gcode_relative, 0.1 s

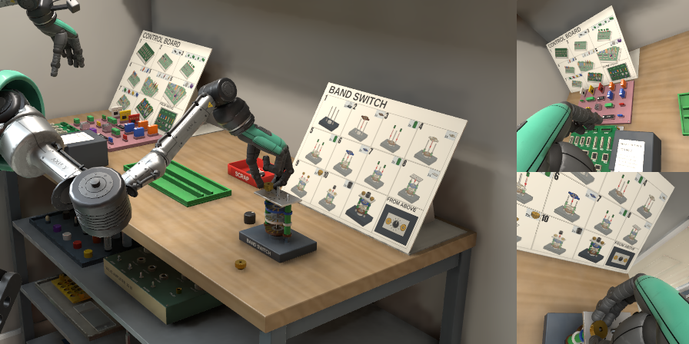R 285 -672 975, 0 0 -100, 42 -91 0, 15, tips 14 32 124, 23 61 125, 6 64 125, -9 40 60, -21 39 54. L 507 -67 1127, 0 0 -100, -100 0 0, 96, tips 15 12 123, 21 -106 124, 4 -106 125, -13 -107 122, -28 -104 102. Base. Camera -1091 -1107 1525, 89 30 -34, 32 -95 1

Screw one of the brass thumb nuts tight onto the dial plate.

T1 G91 G1 X-0.9 Y0.7 Z0.4 A0.2 B-0.3 C11.6 S18.7
